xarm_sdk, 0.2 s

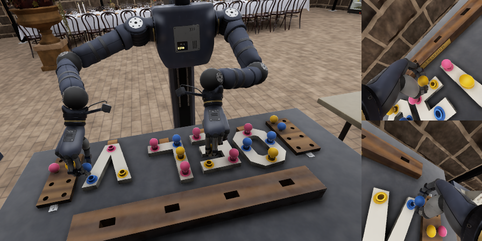R 588 -457 86, 0 0 -100, 96 -28 0, 27, tips 16 26 124, 24 68 125, 6 67 125, -10 43 57, -21 41 52. L 621 -48 101, 0 0 -100, -98 18 0, 25, tips 15 -27 124, 24 -66 125, 6 -68 125, -10 -42 56, -22 -42 51. Base. Camera 1083 -210 553, -81 13 -57, 19 98 -6
right.set_servo_cartesian([588.3, -456.9, 86.5, -179.8, 0.0, 74.0])
right.set_gripper_position(235)
right.move_thumb(15.7, 26.2, 124.4)
right.move_index(23.7, 68.0, 125.4)
right.move_middle(6.1, 67.4, 124.8)
right.move_ring(-9.8, 42.5, 56.9)
right.move_little(-21.4, 41.2, 51.7)
left.set_servo_cartesian([621.0, -48.0, 101.4, 179.9, 0.1, -100.3])
left.set_gripper_position(223)
left.move_thumb(14.6, -26.8, 123.9)
left.move_index(23.8, -66.2, 125.1)
left.move_middle(6.3, -67.8, 124.7)
left.move_ring(-10.0, -42.3, 56.0)
left.move_little(-21.8, -41.6, 50.6)
base.move(0.0, 0.0, 0.0)

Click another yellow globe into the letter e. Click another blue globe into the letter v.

right.set_servo_cartesian([587.9, -456.3, 83.2, -179.8, 0.0, 74.0])
right.set_gripper_position(98)
right.move_thumb(16.7, 33.4, 123.3)
right.move_index(22.7, 63.0, 124.3)
right.move_middle(6.1, 64.4, 123.8)
right.move_ring(-10.1, 42.8, 56.3)
right.move_little(-20.9, 41.0, 52.0)
left.set_servo_cartesian([621.2, -48.2, 86.2, 180.1, -0.3, -100.3])
left.set_gripper_position(87)
left.move_thumb(15.9, -39.3, 120.8)
left.move_index(22.8, -59.6, 123.2)
left.move_middle(6.1, -61.9, 122.7)
left.move_ring(-10.1, -42.5, 55.9)
left.move_little(-21.5, -41.6, 50.4)
